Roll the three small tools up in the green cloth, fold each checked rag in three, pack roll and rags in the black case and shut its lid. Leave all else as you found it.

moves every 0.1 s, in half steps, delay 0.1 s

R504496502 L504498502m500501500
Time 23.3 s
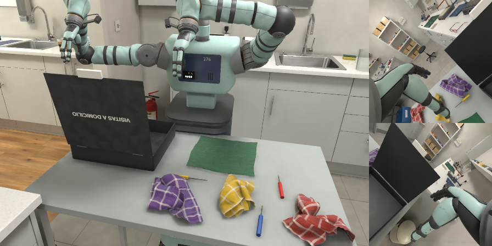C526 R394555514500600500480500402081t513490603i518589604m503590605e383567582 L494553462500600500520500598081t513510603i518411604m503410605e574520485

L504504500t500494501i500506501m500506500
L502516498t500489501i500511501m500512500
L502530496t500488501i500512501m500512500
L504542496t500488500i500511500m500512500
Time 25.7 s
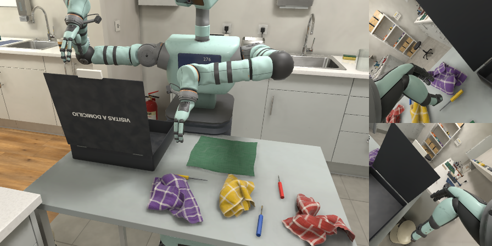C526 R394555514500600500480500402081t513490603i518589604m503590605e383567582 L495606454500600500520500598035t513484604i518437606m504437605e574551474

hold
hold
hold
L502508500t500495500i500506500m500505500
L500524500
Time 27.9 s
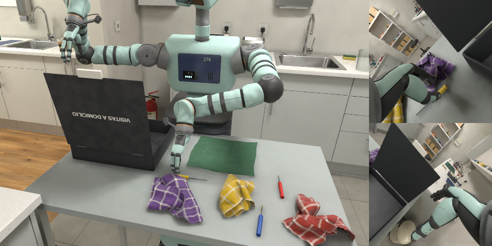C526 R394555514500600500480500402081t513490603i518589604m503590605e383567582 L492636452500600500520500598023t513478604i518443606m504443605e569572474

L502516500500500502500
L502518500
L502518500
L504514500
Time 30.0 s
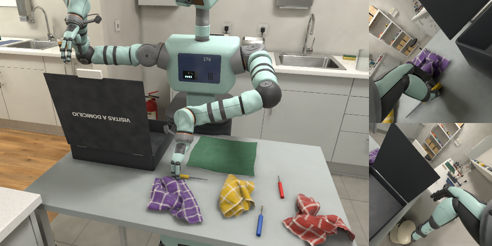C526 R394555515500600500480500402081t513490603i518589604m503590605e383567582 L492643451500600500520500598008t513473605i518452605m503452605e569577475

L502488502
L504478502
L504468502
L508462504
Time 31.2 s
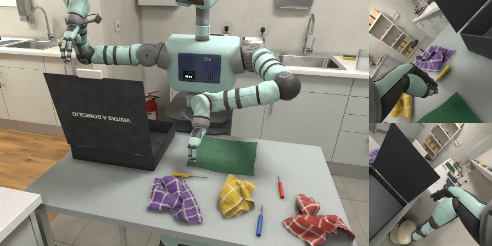C526 R394555514500600500480500402081t513490603i518589604m503590605e383567582 L509634464499600500523501597000t512466605i518457605m504457605e587569475

Lt502489496
Lt501497499i500504499m500501500
Li500503499
Lt501502500i501497501m500501499
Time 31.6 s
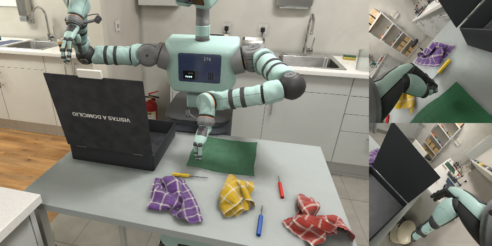C526 R394555514500600500480500402081t513490603i518589604m503590605e383567582 L511634465499600500523500597000t512464604i518458606m503458605e588569475

L504496502t500515503i500486503m501508489
Lt500525503i498467502m502510473
Lt501535500i496460498m502505466
Lt501531497i496472497m501498474
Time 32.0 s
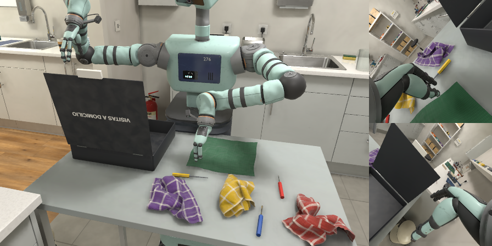C526 R394555514500600500480500402081t513490603i518589604m503590605e383567582 L511634465499600500523500597018t512483607i517436609m505468584e588569475

Lt500522496i496482496
Lt500512497i498492497
Lm500499497
Lm500499497
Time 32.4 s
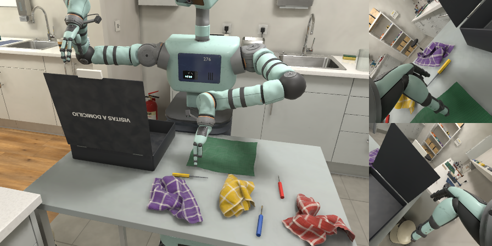C526 R394555514500600500480500402081t513490603i518589604m503590605e383567582 L511634465499600500523500597057t513509604i513414605m506465565e588569475

hold
hold
L500498498t500493501i500503500
L496496496500498500500t500490499i500508496
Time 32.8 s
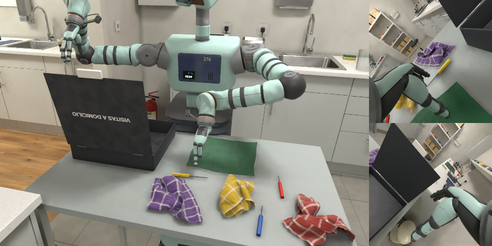C526 R394555514500600500480500402081t513490603i518589604m503590605e383567582 L511634465499600500523500597056t513509604i513416605m506464562e588569475

L494496492t500487493i500510490
L493494490500498500500t500487487i500508488
L491494487500496500500t500489488i500508489
L487494483500494500500t500489493i500510494
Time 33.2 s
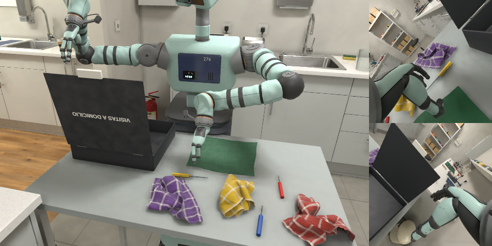C526 R394555514500600500480500402081t513490603i518589604m503590605e383567582 L509633462500600500521500598032t513492593i513430594m506464562e585568475

L487494483t501490497i501510497
L487496483498496500500t501495499i501505499
L487498481498496500500t500497500i500505500
L489500481500496500500t500499500i501504500
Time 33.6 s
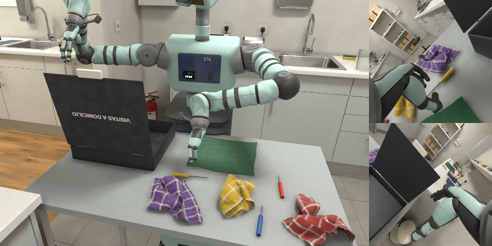C526 R394555514500600500480500402081t513490603i518589604m503590605e383567582 L505633458500600500517500598019t514483591i514439591m506464562e581569474

L489502483500496500500
L489502485t500498500i500502500
L489502485t500500499
L491504487500498502500t500497499i500504499m500500499
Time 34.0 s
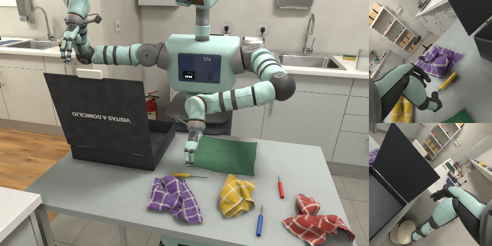C526 R394555514500600500480500402081t513490603i518589604m503590605e383567582 L502634454500600500516500599016t514482590i514442591m506464562e578570474

L494502492t500498500i500500501m500499500
L498500496t500497500i500502499m500500499
Lt501499500i500498500m500500501
hold
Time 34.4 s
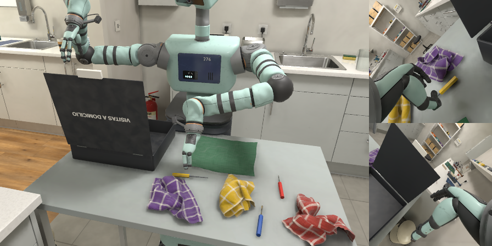C526 R394555514500600500480500402081t513490603i518589604m503590605e383567582 L501635452500600500515500599013t514479590i514443591m506464562e577571474

hold
L502500500
L500504500
L500508500
L500512500
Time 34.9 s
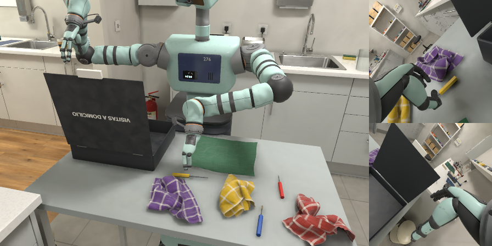C526 R394555514500600500480500402081t513490603i518589604m503590605e383567582 L501636452500600500515500599013t515479590i514442591m506464563e577572474

L500514500
L500516498
L500518498
L500520500
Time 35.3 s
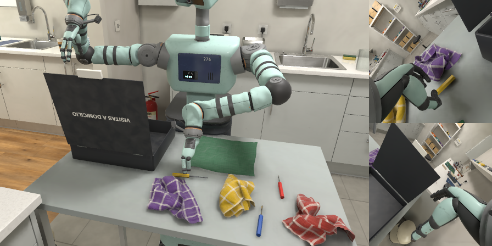C526 R394555514500600500480500402081t513490603i518589604m503590605e383567582 L500640451500600500515500599013t515479590i514442591m506464563e576575475

L500520500
L502520500
L502516502
L502512502
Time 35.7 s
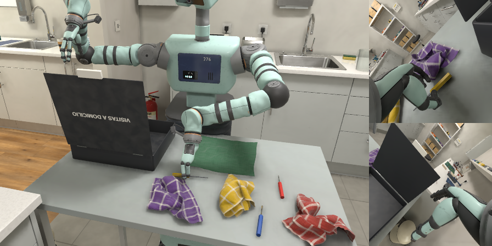C526 R394555514500600500480500402081t513490603i518589604m503590605e383567582 L500645451500600500515500599013t515479590i514442591m506464563e575578475

L502508502
L502506502
hold
hold
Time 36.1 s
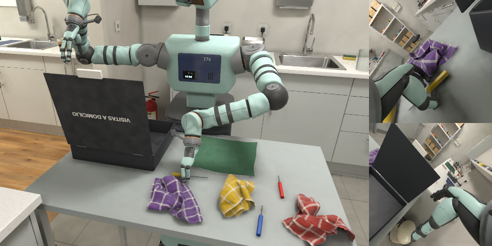C526 R394555514500600500480500402081t513490603i518589604m503590605e383567582 L500647451500600500515500599013t515479590i514442591m506464563e575579475

Lt500498501i500502501
Lt500496501i500504501
Lt500496500
Lt500496500i501505501
Li501505500
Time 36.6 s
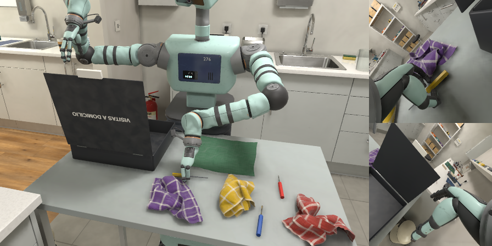C526 R394555514500600500480500402081t513490603i518589604m503590605e383567582 L500647451500600500515500599008t515476591i515446591m506464563e575579475

Li501505500
Lt500498500i500505500
Lt500501500i500501500
Lt500498499i500503499m500500498
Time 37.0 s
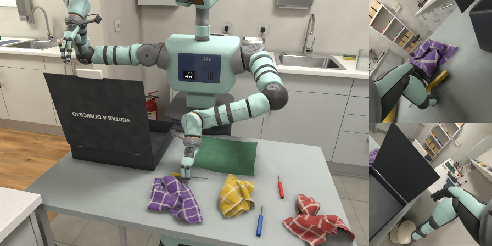C526 R394555514500600500480500402081t513490603i518589604m503590605e383567582 L500647451500600500515500599004t515474591i515450592m506464563e575579475

Lt500496498i500504498m500500497
hold
Lm500500497
Li501503499m500500497
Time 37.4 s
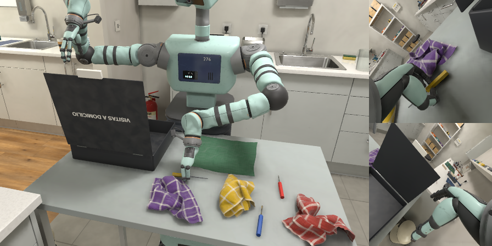C526 R394555514500600500480500402081t513490603i518589604m503590605e383567582 L500647451500600500515500599003t515473590i515452591m506464560e575579475

hold
Lm500500497
hold
L502490502
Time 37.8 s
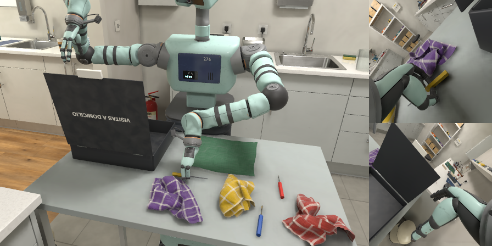C526 R394555514500600500480500402081t513490603i518589604m503590605e383567582 L500647451500600500515500599003t514473590i516452591m506463556e575579475

L502484502i500504499m500499498
L502480500e496484496
L502480500
L502480500
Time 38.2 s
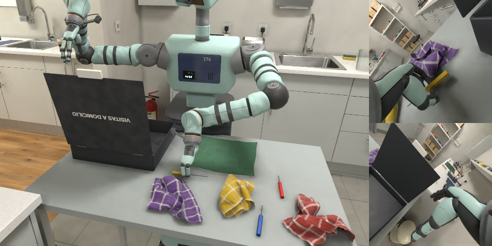C526 R394555514500600500480500402081t513490603i518589604m503590605e383567582 L500645451500600500515500599003t514473590i515452591m506463554e575576475

L502480502
L504480502
L504480500
L502488502
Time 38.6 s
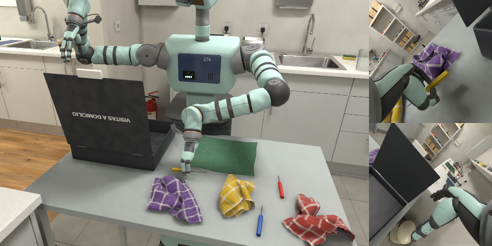C526 R394555514500600500480500402081t513490603i518589604m503590605e383567582 L500641451500600500515500599003t514473590i515452591m506462554e576574474

hold
hold
hold
L510496505
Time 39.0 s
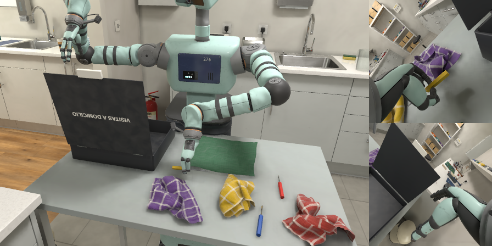C526 R394555514500600500480500402081t513490603i518589604m503590605e383567582 L500640451500600500515500599003t514473590i515452591m506462554e576574474

L517494511
L523492515
L531490520
L539488526500502498500
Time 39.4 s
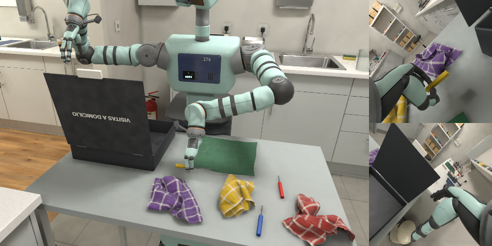C526 R394555514500600500480500402081t513490603i518589604m503590605e383567582 L505639454499600500515500599003t514473590i515452591m506462554e580573474

L544488531
L548488531500502500500
L548488531
L546490531
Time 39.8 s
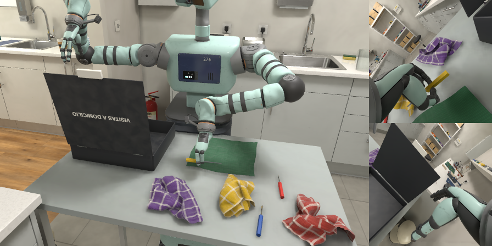C526 R394555514500600500480500402081t513490603i518589604m503590605e383567582 L515637461500600500516500599003t514473590i515452591m506462554e590571476

L544496531500502500500
L546502531
L546508531e535496512
L546510529
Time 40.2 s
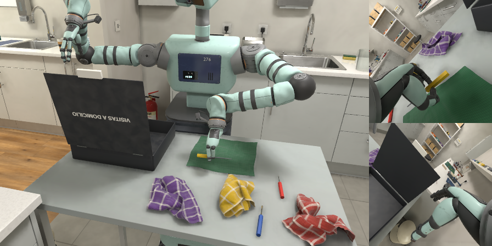C526 R394555514500600500480500402081t513490603i518589604m503590605e383567582 L524638468499600499517501598003t514473590i515452591m506462554e599570478

L546510531502502498500
L546512531
L542514527500502500500
L531518520
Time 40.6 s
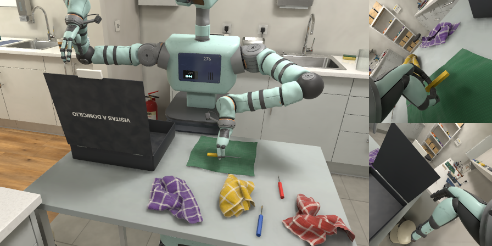C526 R394555514500600500480500402081t513490603i518589604m503590605e383567582 L534641474500600500519500598003t514473590i515452591m506462554e608571482

L519520513
L510518507
L504514502
L502508502
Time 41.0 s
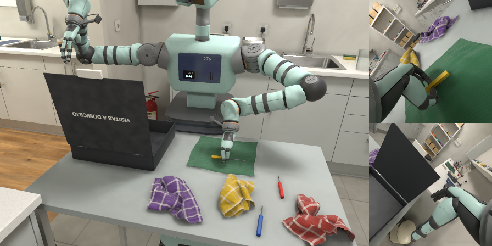C526 R394555514500600500480500402081t513490603i518589604m503590605e383567582 L537645476500600500519500598003t514473590i515452591m506462554e609574484

hold
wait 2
Lt500498499i500502499
Lt501500500i500501500
Lt500501500i500499500
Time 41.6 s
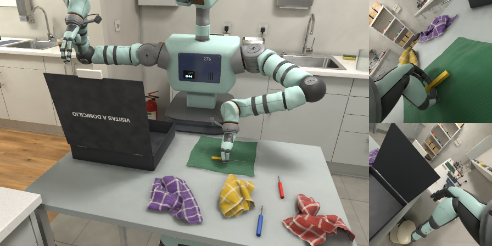C526 R394555514500600500480500402081t513490603i518589604m503590605e383567582 L537646476500600500519500598004t514474590i515452591m506462554e609575484

Lt500502500i500498500
Lt500502500i500497500
Lt500503500i500497500
Lt499507500i499491500m500501503
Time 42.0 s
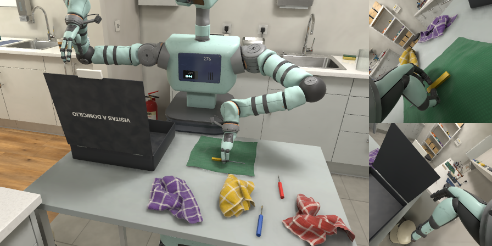C526 R394555514500600500480500402081t513490603i518589604m503590605e383567582 L537646476500600500519500598007t515476591i515450591m506462554e609575484

Lt500504500m500500505
Lt500502500i499494500m500500505
Lm500500505
hold
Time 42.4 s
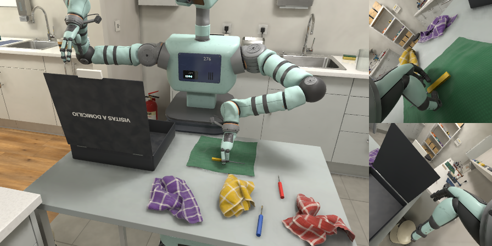C526 R394555514500600500480500402081t513490603i518589604m503590605e383567582 L537646476500600500519500598016t514481591i514441592m506463559e609575484

hold
hold
hold
L502494502m500500501
L502490502
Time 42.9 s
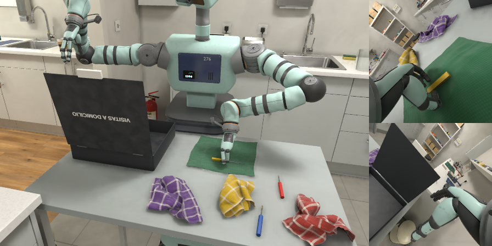C526 R394555514500600500480500402081t513490603i518589604m503590605e383567582 L537645476500600500519500598016t514481591i514441592m506463562e609575484

L502484500
L502476502
L502468502
L502462500
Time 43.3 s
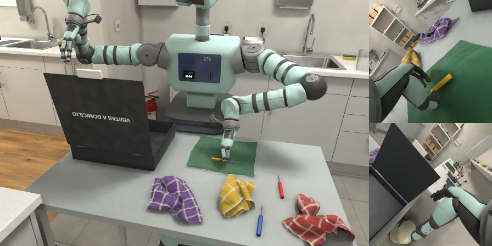C526 R394555514500600500480500402081t513490603i518589604m503590605e383567582 L537641476500600500519500598016t514481591i514441592m506463562e610571484

L502468502e500474496
hold
hold
hold
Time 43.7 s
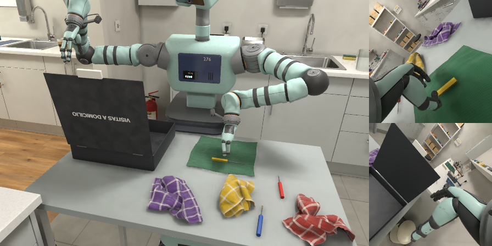C526 R394555514500600500480500402081t513490603i518589604m503590605e383567582 L537637476500600500519500598016t514481591i514441592m506463562e610568483

hold
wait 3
L506496498500504500500
L510492493500510500500
L515486489500516500500
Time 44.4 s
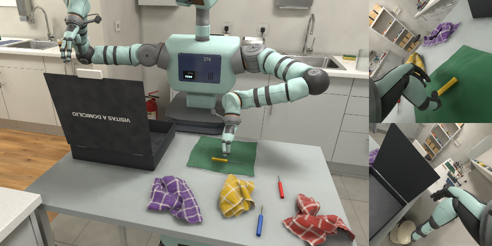C526 R394555514500600500480500402081t513490603i518589604m503590605e383567582 L538636475500600500523500597016t514481591i514441592m506463562e612567484

L521482485500520500500
L527480482500524500500
L529478480500528502500
L531478476500530502500
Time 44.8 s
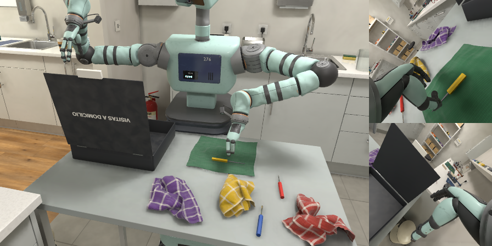C526 R394555514500600500480500402081t513490603i518589604m503590605e383567582 L543633471500600500540500592016t514481591i514441592m506463562e622560491

L531476476500532500500
L529476476500532500500
L529476476500532500500
L531476476500532500500
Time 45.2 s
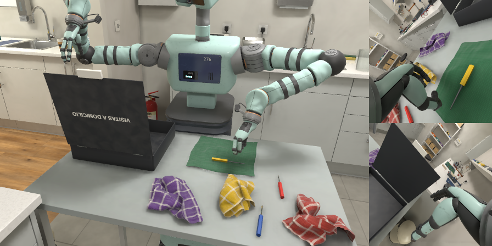C526 R394555514500600500480500402081t513490603i518589604m503590605e383567582 L549628465500600500561500579016t514481591i514441592m506463562e629553499

L531476478500532500500
L531476478500532500500
L529478476500532500500
L529484476500532500500e500474508
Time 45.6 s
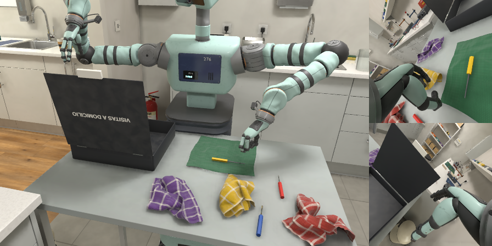C526 R394555514500600500480500402081t513490603i518589604m503590605e383567582 L556623459500600501579500562016t514481591i514441592m506463562e632546504

L531490476498532500500
L532500474498532500500
L532508474500532498500
L529510476500532500500
